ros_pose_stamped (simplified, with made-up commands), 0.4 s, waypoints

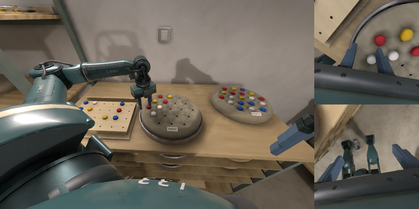R 323 -141 272, 0 0 -100, 0 -100 0, 110. L 395 349 117, -1 0 -100, 92 -39 -1, 42. Base. Head 36 40. Camera 98 50 473, 62 45 -64, 59 -80 0
right_pose: {position: {x: 0.3230, y: -0.1409, z: 0.2722}, orientation: {x: -1.000, y: 0.000, z: -0.001, w: 0.001}}
right_gripper: {position: 0.1100}
left_pose: {position: {x: 0.3954, y: 0.3489, z: 0.1174}, orientation: {x: -0.833, y: -0.553, z: 0.001, w: 0.004}}
left_gripper: {position: 0.0422}
base: {forward: 0.0000, left: 0.0000, turn_left: 0.000}
head: {pan: 0.636, tilt: 0.700}

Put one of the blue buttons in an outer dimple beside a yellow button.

right_pose: {position: {x: 0.3230, y: -0.1408, z: 0.2718}, orientation: {x: -1.000, y: 0.000, z: 0.000, w: 0.001}}
left_pose: {position: {x: 0.3825, y: 0.5021, z: 0.1064}, orientation: {x: -0.833, y: -0.553, z: 0.002, w: 0.003}}
